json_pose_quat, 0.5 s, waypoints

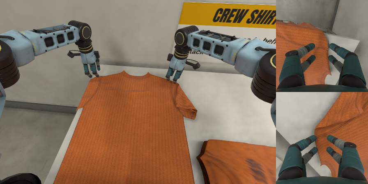R 609 -128 868, 0 0 -100, -89 46 0, 26, tips 19 -21 131, 19 21 131, -19 20 131, -19 -20 131. L 609 291 868, 0 0 -100, 99 16 1, 35, tips 19 26 131, 19 -26 131, -19 -26 131, -19 26 131. Base. Head 6 52. Camera 130 8 1333, 62 6 -79, 10 -100 0
{"right": {"position": [0.609, -0.128, 0.868], "rotation": [0.003, -0.522, 0.853, 0.000], "gripper": 0.026, "thumb": [0.019, -0.021, 0.131], "index": [0.019, 0.021, 0.131], "middle": [-0.019, 0.020, 0.131], "ring": [-0.019, -0.020, 0.131]}, "left": {"position": [0.609, 0.291, 0.868], "rotation": [0.000, 0.646, 0.763, 0.003], "gripper": 0.035, "thumb": [0.019, 0.026, 0.131], "index": [0.019, -0.026, 0.131], "middle": [-0.019, -0.026, 0.131], "ring": [-0.019, 0.026, 0.131]}, "base": [0.000, 0.000, 0.000], "head": [0.100, 0.899]}

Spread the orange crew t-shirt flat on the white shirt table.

{"right": {"position": [0.581, -0.151, 0.918], "rotation": [-0.001, -0.623, 0.782, 0.001], "gripper": 0.035, "thumb": [0.019, -0.026, 0.131], "index": [0.019, 0.026, 0.131], "middle": [-0.019, 0.026, 0.131], "ring": [-0.019, -0.026, 0.131]}, "left": {"position": [0.578, 0.298, 0.928], "rotation": [-0.002, 0.648, 0.762, 0.000], "index": [0.019, -0.025, 0.131]}}
